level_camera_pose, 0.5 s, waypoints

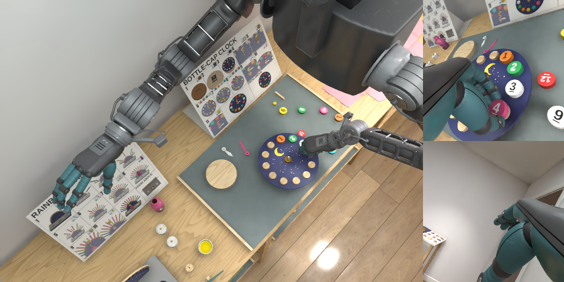R -329 790 233, -40 67 -62, -44 -74 -52, 96, tips 15 -12 123, 21 106 124, 4 106 125, -13 107 122. L 272 1366 563, 0 100 0, 100 0 -4, 24, tips 14 -26 124, 24 -65 125, 6 -64 125, -10 -43 56. Base. Camera 1439, -7 91 41, 100 8 0
R418697308460567438456426448096t500500500i500500500m500500500r500500500 L568842391500600500600500496024t500500500i500500500m500500500r500500500 B500500500

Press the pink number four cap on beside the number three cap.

L568843390500600499600500501008t502478493i498510497m499511495r500501501
